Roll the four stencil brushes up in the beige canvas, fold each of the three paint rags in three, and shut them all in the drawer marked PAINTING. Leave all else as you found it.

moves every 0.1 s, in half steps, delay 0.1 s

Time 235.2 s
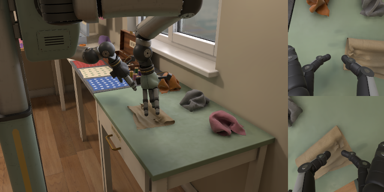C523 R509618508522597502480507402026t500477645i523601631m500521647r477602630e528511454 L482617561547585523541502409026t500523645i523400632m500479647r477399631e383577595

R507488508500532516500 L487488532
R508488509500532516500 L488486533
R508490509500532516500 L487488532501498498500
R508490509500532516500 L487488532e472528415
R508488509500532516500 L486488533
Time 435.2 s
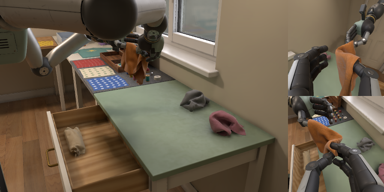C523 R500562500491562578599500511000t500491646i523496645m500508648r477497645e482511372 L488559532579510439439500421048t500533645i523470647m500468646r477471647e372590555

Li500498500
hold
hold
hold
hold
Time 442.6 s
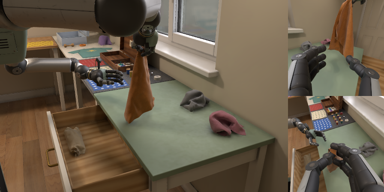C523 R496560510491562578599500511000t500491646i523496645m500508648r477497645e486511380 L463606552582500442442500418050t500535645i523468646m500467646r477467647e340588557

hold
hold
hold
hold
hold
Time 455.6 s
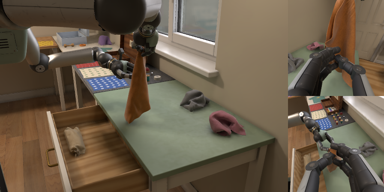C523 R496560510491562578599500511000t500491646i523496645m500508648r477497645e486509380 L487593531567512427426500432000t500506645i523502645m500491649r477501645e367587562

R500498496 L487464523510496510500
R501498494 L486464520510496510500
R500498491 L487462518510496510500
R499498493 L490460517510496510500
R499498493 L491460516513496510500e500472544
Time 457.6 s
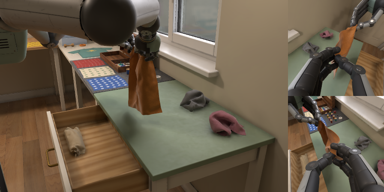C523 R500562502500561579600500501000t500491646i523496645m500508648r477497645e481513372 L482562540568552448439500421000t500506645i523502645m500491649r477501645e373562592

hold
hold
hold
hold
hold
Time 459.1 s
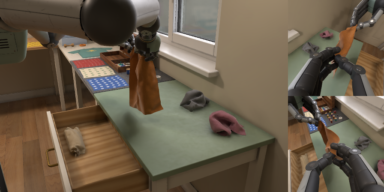C523 R500562502500561579600500501000t500491646i523496645m500508648r477497645e481513372 L482562540568552448439500421000t500506645i523502645m500491649r477501645e373562592

hold
hold
hold
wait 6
B498498500
B491492500
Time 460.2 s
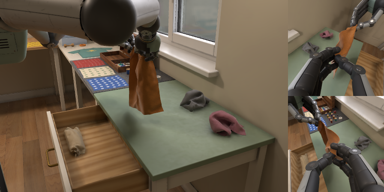C523 R500562502500561579600500501000t500491646i523496645m500508648r477497645e481513372 L482562540568552448439500421000t500506645i523502645m500491649r477501645e373562592

B480482500
R494496490500500500500 L494496490502500501500 B469472500
B462465500
B459462500
L499498497 B461464500
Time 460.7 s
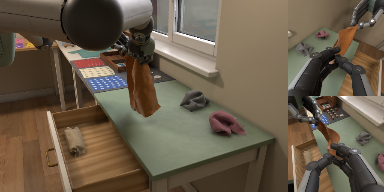C523 R493562487499562579600500501000t500491646i523496645m500508648r477497645e474513356 L475562525567553448439500421000t500506645i523502645m500491649r477501645e366562577

B467470500
B476478500
B488489500
hold
hold
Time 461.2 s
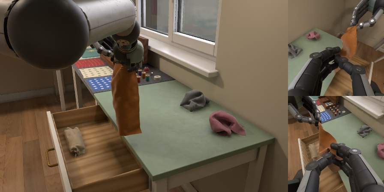C523 R485562466499561579600500501000t500491646i523496645m500508648r477497645e467513338 L467562504567553449439500421000t500506645i523502645m500491649r477501645e358562557

hold
hold
hold
hold
hold
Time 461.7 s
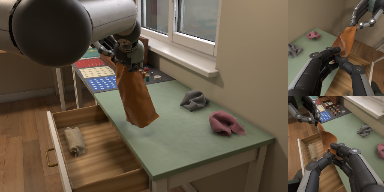C523 R485563468499562579600500501000t500491646i523496645m500508648r477497645e467513338 L467562505567553448439500421000t500506645i523502645m500491649r477501645e358562558

L501500503
hold
hold
hold
hold
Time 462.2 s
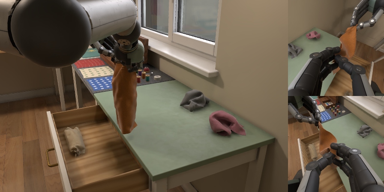C523 R485563468499562579600500501000t500491646i523496645m500508648r477497645e467513338 L467562505567553448439500421000t500506645i523502645m500491649r477501645e359562558

hold
hold
hold
hold
R494500494499498497500 L493500496503502499500
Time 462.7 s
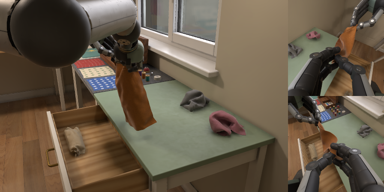C523 R485563467499562579600500501000t500491646i523496645m500508648r477497645e467513338 L467562505567553448439500421000t500506645i523502645m500491649r477501645e358562558

R489502491498498495500 L488502493507504499500e496486511
R485504487498496492500 L484506488512506500500e493480517
R482506483497494489500 L480506486514508496500e494480515
R480508482496494486500 L480506486514508496500e497488510
R480508482496494486500 L478508485514508499500e501490507
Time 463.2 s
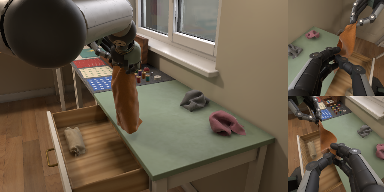C523 R482564465500563578600494504000t500491646i523496645m500508648r477497645e465513335 L465564503566556450436507424000t500506645i523502645m500491649r477501645e357559560

R479508481496494486500 L478508485514508499500e502488508
R481508480495494488500 L480508486515508497500e501484510
R480508482495494488500 L480506486515508497500e500482512
R480508482498494487500 L478506485515508497500e503480511
R479510481498494487500 L479510484514508499500e504482509
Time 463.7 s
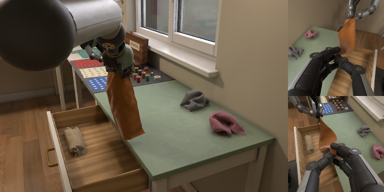C523 R478566460504566575598482510000t500491646i523496645m500508648r477497645e463512332 L459566500563562453431518430000t500506645i523502645m500491649r477501645e356555563

R480514482495494488500 L479514484514508499500e502484508
R480518482494496490500 L479518484514508499500e504482509
R480522482492498491500 L479522484513506501500e507490504
R479528484491498492500 L480528482511502504500e513498498
R481532485490500494500 L481532480513500505500e517496498
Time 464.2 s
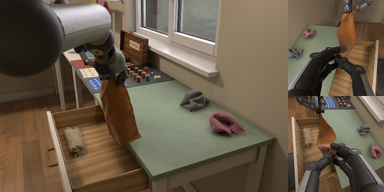C523 R473571455508568573595473515000t500491646i523496645m500508648r477497645e460513328 L454571496560568458426527438000t500506645i523502645m500491649r477501645e356551566

R480536482489500496500 L482536483513500505500e515492502
R482538483487500495500 L482536483510500506500e515498497
R479540484487500495500 L480538482510500506500e518508492
R479538484490500494500 L481538480511500504500e520504493
R482538483490500494500 L481538480511500504500e523496497
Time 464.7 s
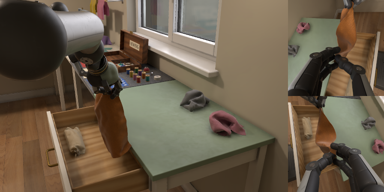C523 R468581450511575565594470519000t500491646i523496645m500508648r477497645e461515329 L450581491557575466425530441000t500506645i523502645m500491649r477501645e360551565

R482536483489500496500 L483536481511500504500e525500493
R485530487490500497500 L486528485509500505500e523502492
R489520491493500496500 L488520489507500504500e518498496
R491510495 L491510495
hold
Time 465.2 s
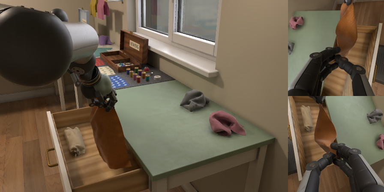C523 R464590446514580558592468522000t500492646i523496645m500508648r477497645e462517331 L446591487554580473424532444000t500506645i523502645m500491649r477501645e366550564

hold
hold
R500498500
hold
hold
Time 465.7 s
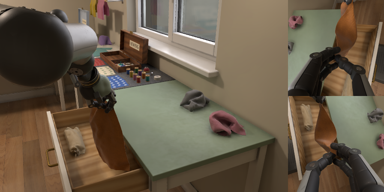C523 R464591446515580558592468522000t500492646i523496645m500508648r477497645e462517331 L446591486553580473424533444000t500506645i523502645m500491649r477501645e366550564

hold
hold
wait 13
R497502498498500499500 L496500502
L494504503502500501500e501488507
R494504499497500501500 L490506506502502504500e504480509
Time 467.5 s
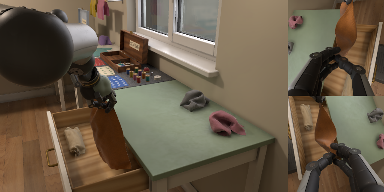C523 R464591446515581557592468522000t500492646i523496645m500508648r477497645e462517331 L446591487553580473424532444000t500506645i523502645m500491649r477501645e366550564

R494506499496500500500 L489506507502502504500e501482507
R495508497494498499500 L488506509502500504500e499488506
R493506496494498499500 L488506509502500504500
R493506496496500500500 L488506509504502505500
R492506498496500500500 L489506507
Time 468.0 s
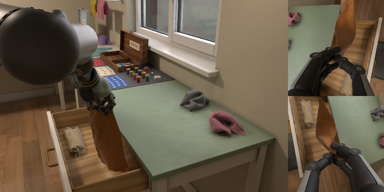C523 R463593445514583554592468524000t500492646i523496645m500508648r477497645e464518334 L443593489551583475422531446000t500506645i523502645m500491649r477501645e365547566

R495506497 L490506506503500502500
R497502498497498501500 L491504504503500502500e502490505
R497500498 Le504488505
R496500500
hold
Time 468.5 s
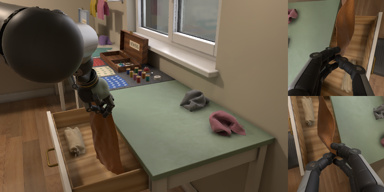C523 R462594445514584552592469526000t500492646i523496645m500508648r477497645e465518335 L441595490548584477421531447000t500506645i523502645m500491649r477501645e366545567

hold
hold
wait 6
R506496501 L504498505
R514494503498500499500 L511496509
R523494504 L519494511502500501500
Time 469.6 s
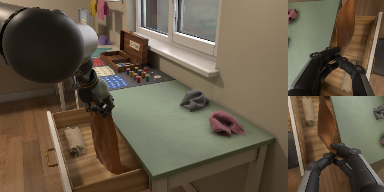C523 R463594445514584552592469526000t500492646i523496645m500508648r477497645e465518335 L442595491548584477421531447000t500506645i523502645m500491649r477501645e366545567

R528492504497500498500 L524492514
R530492503 L526492515502500501500e518482501
R532492504 L526492515e519472504
R531492506498500499500 L526492515504500500500e521476503
R529492505497502498500 L526494515
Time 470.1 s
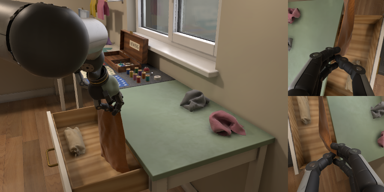C523 R471593446514585550591469526000t500492646i523496645m500508648r477497645e466516337 L449593494548585478420531448000t500506645i523502645m500491649r477501645e369541567

R526496508497500498500 L524496514502500501500
R525500509497500498500 L521500512502500501500
R522502510 L520502509503500502500
R520502509497500498500 L520502509
R517502507 L517502507504500500500
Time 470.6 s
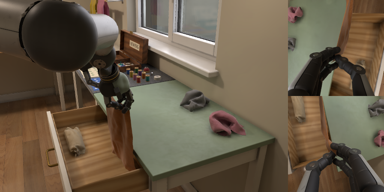C523 R478593448515587548591469527000t500492646i523496645m500508648r477497645e469516341 L456593498546586480420531449000t500506645i523502645m500491649r477501645e374539566

R510502506 L510504506
R497506501499500497500 L497506501
R485508494 L487508495
R478510490500500500500 L480510491
R478510490 L476510489
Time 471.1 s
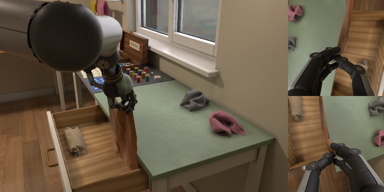C523 R480595449517587546591468528000t500492646i523496645m500508648r477497645e470516343 L457595499546587482420532449000t500506645i523502645m500491649r477501645e375540565

R478512490 L475512491
R476512489e497500498 L477512492
R476514489498500499500 L476514489502500501500
R475514491 L476514489
R476516489498500499500 L476516489502500501500
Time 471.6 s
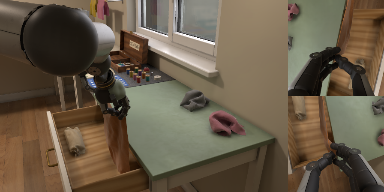C523 R474598446517587546591468528000t500492646i523496645m500508648r477497645e468517341 L451598496546587483420532449000t500506645i523502645m500491649r477501645e373542566

R476516489 L475516491502500501500
R475518491498500499500 L474518490502500501500
R474520490 L475520488502500501500
R475522488498500499500 L475520488502500501500
R475522488497500498500 L476520489502500501500
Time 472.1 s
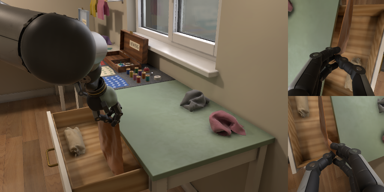C523 R468603444517588545590468528000t500492646i523496645m500508648r477497645e467520340 L445604493545588484420532450000t500506645i523502645m500491649r477501645e371545565

R475522491 L476522489503500502500
R475522491498500499500 L475522491
R476522489497500498500 L475522488502500501500
R475522488 L475522488502500501500
R474522490498500499500 L476522489503500499500
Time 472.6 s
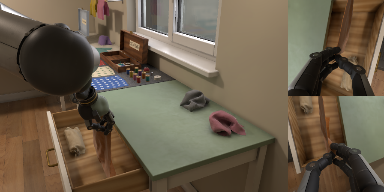C523 R462610441518589542590467529000t500492646i523496645m500508648r477497645e467524340 L439610490544589486419532451000t500506645i523502645m500491649r477501645e369549564

R476522489498500499500 L475522491503500502500e495508497
R482516492498500499500 L480516491e497504498
R485512494 L486510492e497504498
R492506498 L490506497
hold
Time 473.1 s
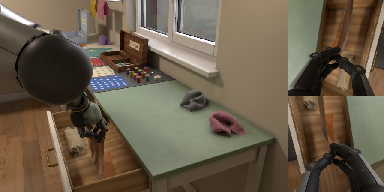C523 R457615438519589541590467529000t500492646i523496645m500508648r477497645e466528339 L434615488543589488419532451000t500506645i523502645m500491649r477501645e367551562

R498498499
hold
hold
hold
R494502499498500499500
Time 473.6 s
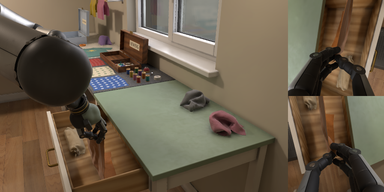C523 R456615438519589541590467530000t500492646i523496645m500508648r477497645e465528339 L434615488543589488419532451000t500506645i523502645m500491649r477501645e367552563

R489508496 L497500498
R482514495 L497500498503500499500
R479518493 L495500497
R477518492498500499500
R477518492 L496500500
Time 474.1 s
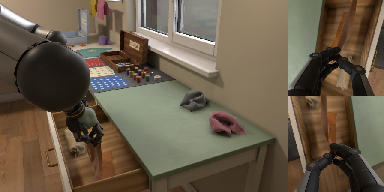C523 R453619437519590540590467530000t500492646i523496645m500508648r477497645e465530339 L433616487543589489419533451000t500506645i523502645m500491649r477501645e368552562

R481518496 L497502501502500501500
R486520497498500499500e502510505 L502506501
R503520502e504506509 L511512504503500499500
R519522506499500497500e502508508 L520520509
R527522509500502496500e502508508 L525522509503498499500
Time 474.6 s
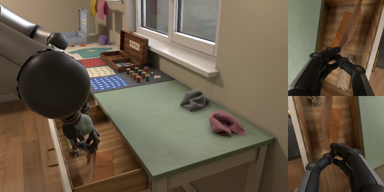C523 R451624437520590539589467530000t500492646i523496645m500508648r477497645e464533340 L435618488543590490419533452000t500506645i523502645m500491649r477501645e368553561

R527522509 L526522508504498498500
R526522508499500497500 L526522508
R525522509500500496500 L523522508502500497500
R525522509 L523520508502500497500
R527522509500502496500 L525522509
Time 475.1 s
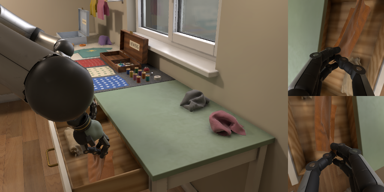C523 R459631439523589538589464529000t500492646i523496645m500508648r477497645e465536343 L442625491544589493420536452000t500506645i523502645m500491649r477501645e368555560

R527522509 L525522509503500499500
R526522510499500497500 L525522509504498498500
R526522510499500497500 L526522508
R527522509500500496500 L526522508502500497500
R526520508500500496500 L525522509504500498500
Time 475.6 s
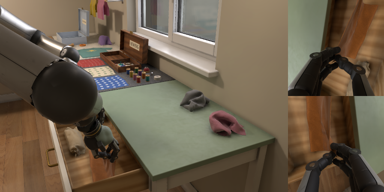C523 R466638442526589538588462529000t500492646i523496645m500508648r477497645e466539346 L450631493546589495421538452000t500506645i523502645m500491649r477501645e369558558

R526520508e505506519 L525522509
R526522508499502497500e507506520 L526522508502498497500
R525522509500502496500e505508519 L523522508502498497500
R515524506 L513522505503500499500
R505522503499500497500 L506520501503500499500
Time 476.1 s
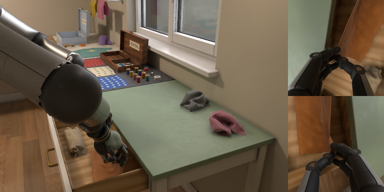C523 R474644444529588538587459528000t500492646i523496645m500508648r477497645e467541350 L457638496547588497422540453000t500506645i523502645m500491649r477501645e371560556

R498522499 L497522498503500499500
R497520498498500499500 L492522498e504502498
R497518498498500499500 L492518498
R496512500498500499500 L497510498
R498506499 L497506498
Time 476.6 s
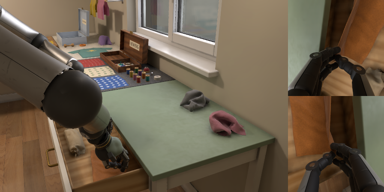C523 R474650444530588536586459529000t500492646i523496645m500508648r477497645e466544353 L456643495547588499422541454000t500506645i523502645m500491649r477501645e372561554

hold
R498498499
L497498501502500501500
hold
hold
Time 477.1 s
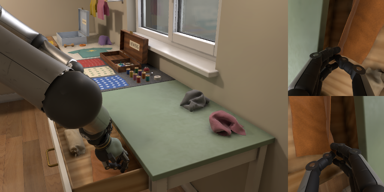C523 R474651444530588536586459529000t500492646i523496645m500508648r477497645e466545353 L456644495547588499421541454000t500506645i523502645m500491649r477501645e372561554

hold
R497502498 L497504498
R495508497 L494510499
R490512497 L488514498
R486512497 L483518497
R482512495499500497500 L480518495501500498500
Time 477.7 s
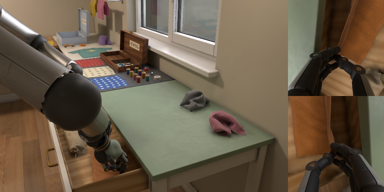C523 R473653444530588536586459529000t500492646i523496645m500508648r477497645e466546353 L455646495547588499421541454000t500506645i523502645m500491649r477501645e371562554

R481510494 L480516495
R480510495 L480516495503500499500
R481510494499502497500 L478518494503500499500
R481510494 L478518494
R481510494e499506506 L480518495501500498500
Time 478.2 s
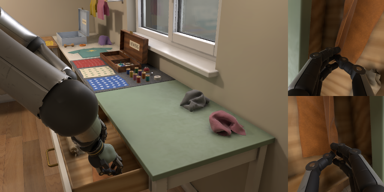C523 R468656442532588535586457529000t500492646i523496645m500508648r477497645e464549353 L450652493547588501422542454000t500506645i523502645m500491649r477501645e368564554

R484512496499500497500 L481518496503500499500
R486512497 L481520496503500499500
R482514495 L482520495
R484512496499500497500 L481520496503498499500
R484514496 L481520496
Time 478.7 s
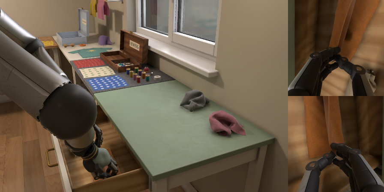C523 R464660441533588535585456529000t500492646i523496645m500508648r477497645e463551354 L445657492548588502422544455000t500506645i523502645m500491649r477501645e366565553

R484514496499500497500 L482520495503500499500e505502496
R484514496499500497500 L484520496504500498500
R484514496498500496500 L486520497
R486510497 L486518497503500499500
R489506499499500497500 L489512499
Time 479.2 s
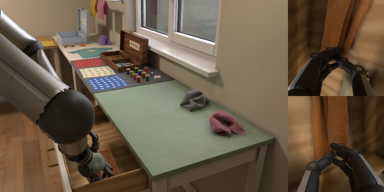C523 R460664440535587533584455530000t500492646i523496645m500508648r477497645e462554356 L441663491549587505423545455000t500506645i523502645m500491649r477501645e367567551

L494506499501500498500
R498500499
hold
hold
R497500498501500498500
R492500498 L498500499501500498500
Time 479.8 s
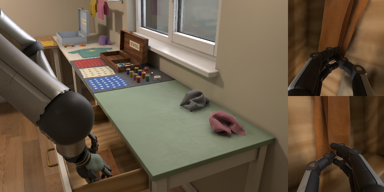C523 R459664440536587533584454530000t500492646i523496645m500508648r477497645e461555356 L440665491549587505423546456000t500506645i523502645m500491649r477501645e367567551

R489500496502502497500 L498500499502498497500
R487500495 L497500501502498497500
R489502496502500497500 L499500502502500497500
R492500498 L500500500502500497500
L498500499
